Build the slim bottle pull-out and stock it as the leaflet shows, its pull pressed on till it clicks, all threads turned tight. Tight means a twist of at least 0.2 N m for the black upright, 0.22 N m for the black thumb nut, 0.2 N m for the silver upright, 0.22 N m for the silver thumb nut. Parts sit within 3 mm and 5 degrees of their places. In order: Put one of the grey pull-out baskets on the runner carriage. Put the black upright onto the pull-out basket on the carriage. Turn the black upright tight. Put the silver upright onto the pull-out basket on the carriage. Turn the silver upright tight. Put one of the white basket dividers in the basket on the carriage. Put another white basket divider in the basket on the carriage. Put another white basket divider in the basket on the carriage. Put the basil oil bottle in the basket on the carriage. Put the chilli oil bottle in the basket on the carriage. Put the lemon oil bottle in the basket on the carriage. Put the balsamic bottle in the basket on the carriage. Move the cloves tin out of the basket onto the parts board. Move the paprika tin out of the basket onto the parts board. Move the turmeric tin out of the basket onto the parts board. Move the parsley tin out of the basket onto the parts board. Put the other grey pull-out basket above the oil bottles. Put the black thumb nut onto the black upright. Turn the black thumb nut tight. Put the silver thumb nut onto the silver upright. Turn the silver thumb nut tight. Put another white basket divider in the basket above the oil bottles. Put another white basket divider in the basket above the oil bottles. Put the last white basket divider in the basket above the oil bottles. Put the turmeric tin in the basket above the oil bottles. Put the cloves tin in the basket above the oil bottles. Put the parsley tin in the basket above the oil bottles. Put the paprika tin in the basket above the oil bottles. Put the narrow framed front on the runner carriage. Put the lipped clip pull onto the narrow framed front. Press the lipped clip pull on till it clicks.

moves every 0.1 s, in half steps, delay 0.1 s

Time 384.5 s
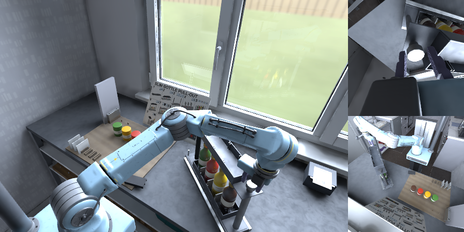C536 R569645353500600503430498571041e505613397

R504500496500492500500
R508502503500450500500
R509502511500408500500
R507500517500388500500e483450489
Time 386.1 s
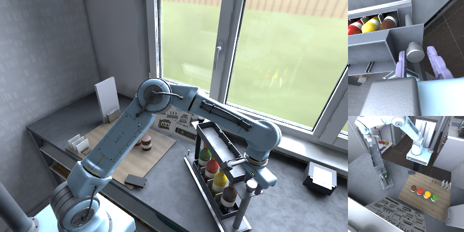C536 R564645360500600497550497413041e488578384

R489500487500386500500
R491500485500384500500
R495500482500386500500e492474451
R499498482500390500500e498482454
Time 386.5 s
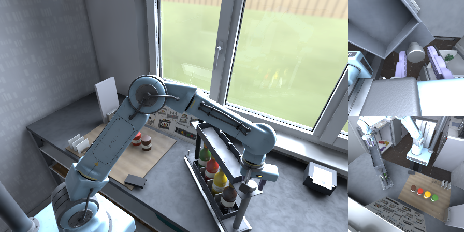C536 R562645357503600498598497483041e485569373

R503500484502390500500e502484452
R505500484502392500500
R509500487500398500500
R511500493500428500500
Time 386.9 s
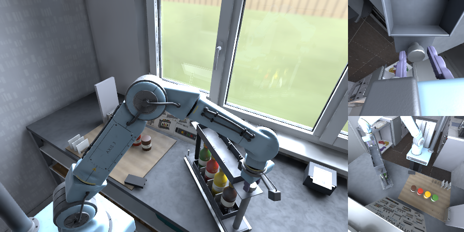C536 R562645354503600500585497553041e485565363

R508498499500470500500
hold
R500500504
hold
hold
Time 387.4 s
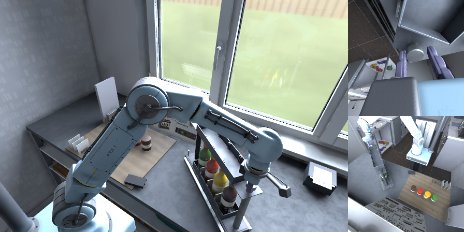C536 R564645353503600501563497577041e486565359

R500500502500500500460
hold
hold
hold
hold
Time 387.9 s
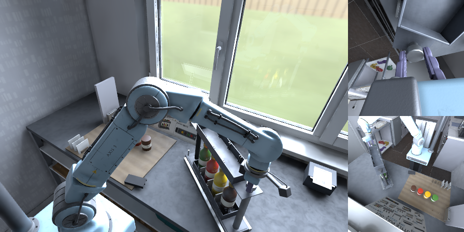C536 R564645353503600500563498578033e486565359

hold
R498500504502514500500
R495500508502554500500
R493500511500592500500
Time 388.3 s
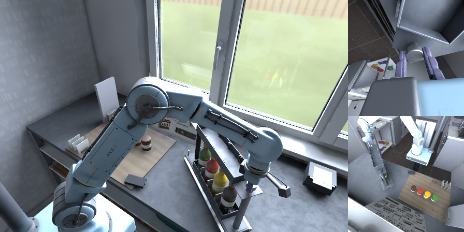C536 R564645353503600501566497575032e486565359

R493500513500608500500
R497500516500608500500
R499500516500608500500
R503500514500610500500e504522550
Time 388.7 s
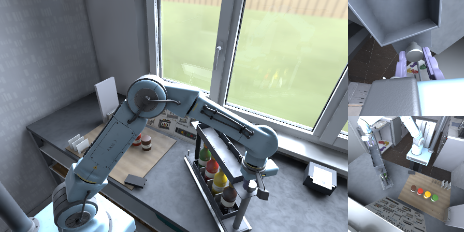C536 R563645355503600499598497520032e485566367

R505500514500610500500e508528553
R509500511498608500500e510532549
R511500509498610500500e514536547
R513500507498608500500e519540544
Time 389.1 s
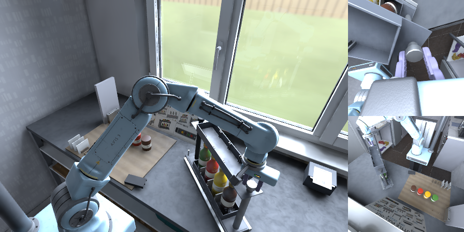C536 R563645359501600497574498433032e486572378

R516500503498610500500e521544540
R516500499498608500500e523546536
R516500497498608500500
R517500493498610500500
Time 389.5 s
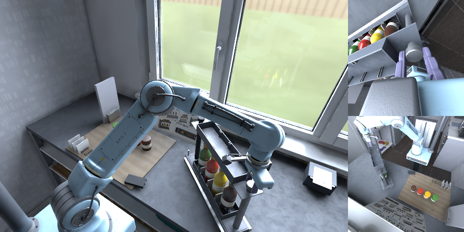C536 R566645360498600498502498400032e491581386

R515498489498610500500
R513498487496610500500e526552522
R511498485496608502500e526554520
R509498483498608502500e527550514
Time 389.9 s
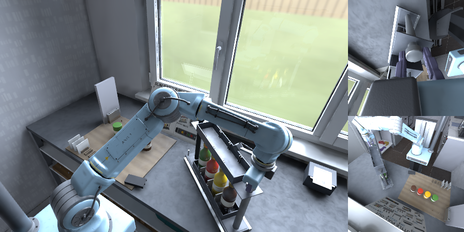C536 R569646359497600501427498431032e496591391

R506498480498606502500e525548512
R504498480498608502500e523548510
R500496480498608502500e521548510
R497496482498608502500e519550510
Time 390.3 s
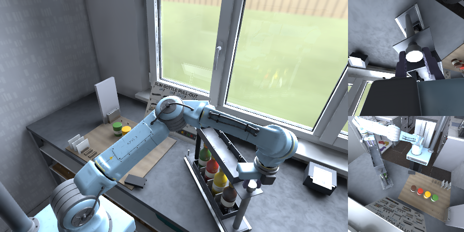C536 R570646357498600503400498496032e501602395

R493496481498608502500e517550509
R493496485500594500500
R497496490500554500500
R500496494500516500500
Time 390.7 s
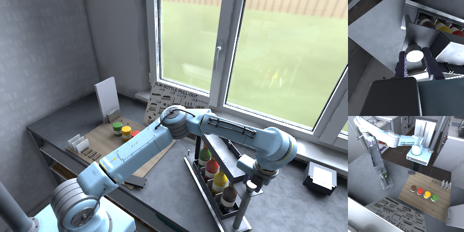C536 R569646354499600503428497570032e504612398

hold
hold
R500496496500500500510
R500496496500500500509
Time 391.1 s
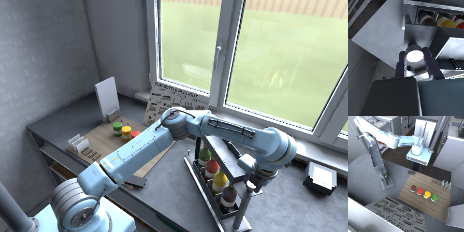C536 R569646353500600503439497580032e504613398

hold
hold
R500500498
R502500496
R504500496500486500500
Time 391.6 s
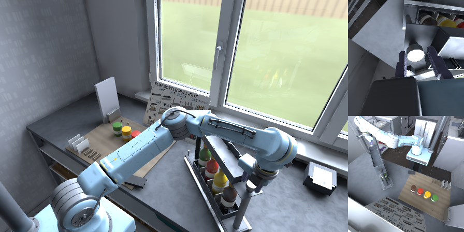C536 R569645353500600503439497580041e504613397

R508502503500444500500
R509500511500408500500e489456487
R509500515500394500500e487454487
R507500517500390502500e483454487
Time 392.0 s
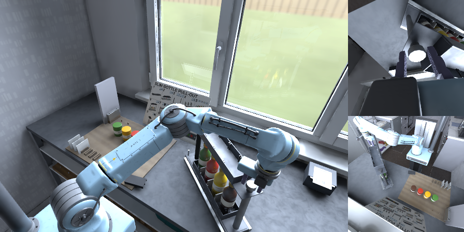C536 R570646354499600503414497551041e503607395

R503500518500390502500e481454488
R497500518500392500500e479454490
R493500517500390500500e475454490
R491500515500390500500e475454488
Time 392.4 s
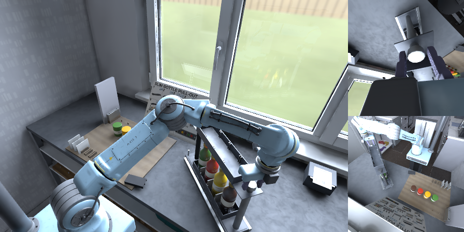C536 R571646357497600501402497480041e499597393

R489500513500392500500e473454486
R485500513500390500500e471452484
R481500509500390500500e472452480
R484500503500406500500e476458480
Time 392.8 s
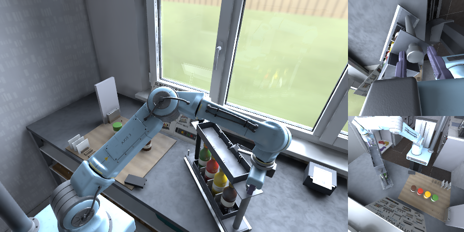C536 R568646360497600498460497409041e494587389

R492500497500446500500
R498500496
R500500496
hold
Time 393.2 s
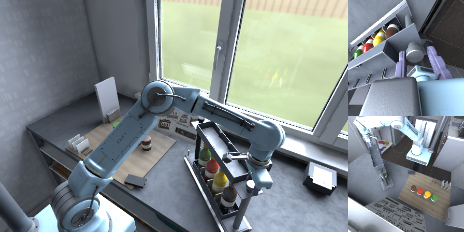C536 R566646361498600497504497400041e490581386

hold
R500500496500502500460
hold
hold
hold
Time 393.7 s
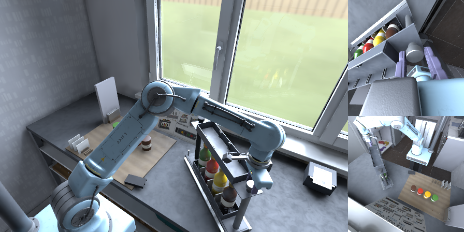C536 R566646360498600498503498400033e490581386

hold
hold
R502500498498514500500
R506500496498554500500
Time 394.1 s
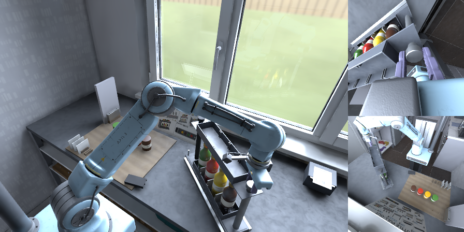C536 R566646360498600498503498400032e490581386

R512500495498588500500
R513498491498602500500e526546524
R513498489498606500500e526550524
R511498487498604500500e525548518
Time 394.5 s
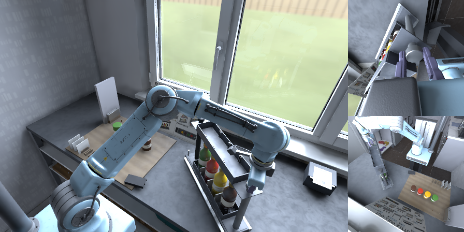C536 R568646360497600499450498414032e494587390

R509498485498606500500e525548516
R505498484498604500500e523546514
R503498482498604502500e521546512
R501496482498604502500e519546512
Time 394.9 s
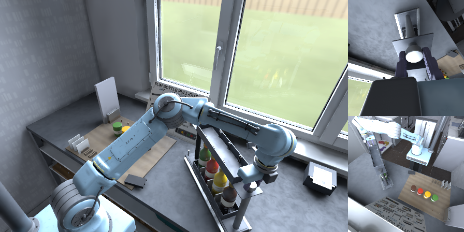C536 R570646357497600502403498475032e499597393

R499496484498604502500e519546512
R495496484498606502500e519548510
R493496485500606500500e517548509
R491496485500606500500e515548509
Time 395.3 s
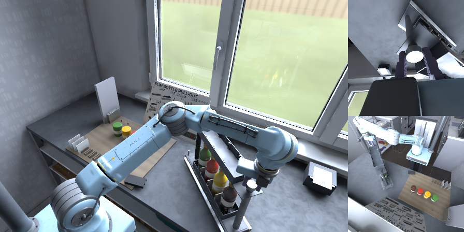C536 R570646354499600503414497550032e503608396

R491496489500606500500e515548507
R489494491500606500500e513550507
R491494493500592500500
R494494496500554500500
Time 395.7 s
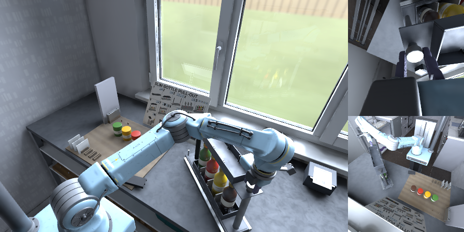C536 R567646353501600503474497597032e506619399

R500494496
hold
hold
R502494496500502498510
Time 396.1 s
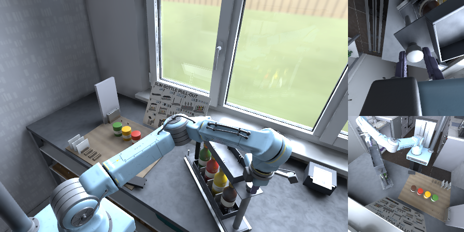C536 R566646353501600503497497600032e506622399

R502494496500502498509
hold
hold
hold
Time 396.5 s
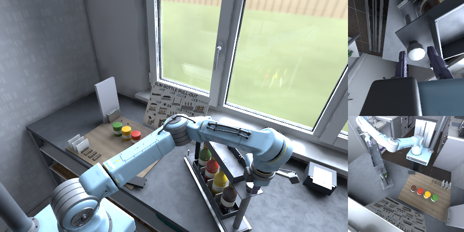C536 R567646352502600503498497600041e506622399

R500500496
R502500494500486500500
R508502499500444500500
R514500503500406500500
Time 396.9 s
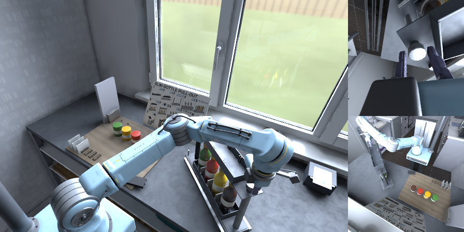C536 R567646351502600503488497599041e507621399

R515500507500390500500e489448487
R515500511500390500500e489450485
R513500515500390500500e487452487
R509498517500390500500
